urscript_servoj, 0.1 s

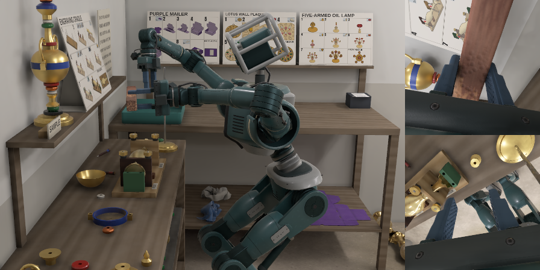R joints 136 56 -104 92 -53 107 81, 408 -278 1042, 0 19 -98, -63 -76 -15, 46. L joints 140 56 -123 129 26 -53 7, 533 182 1082, 98 -18 -5, -5 0 -100, 36. Torso joints 207. Base. Camera 722 1926 1420, -23 -94 -25, -97 24 1
servoj([2.3802, 0.9702, -1.8144, 1.5990, -0.9327, 1.8600, 1.4064]) # right
rq_move(149) # right
servoj([2.4499, 0.9779, -2.1446, 2.2496, 0.4463, -0.9255, 0.1245]) # left
rq_move(172) # left
set_torso([0.207])
set_base([0.000, 0.000, 0.0000])

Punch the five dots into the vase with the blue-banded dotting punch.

servoj([2.3813, 0.9684, -1.8139, 1.6004, -0.9322, 1.8599, 1.4092]) # right
servoj([2.4501, 0.9827, -2.1442, 2.2510, 0.4437, -0.9237, 0.1257]) # left
rq_move(255) # left
set_base([0.003, -0.014, 0.0000])
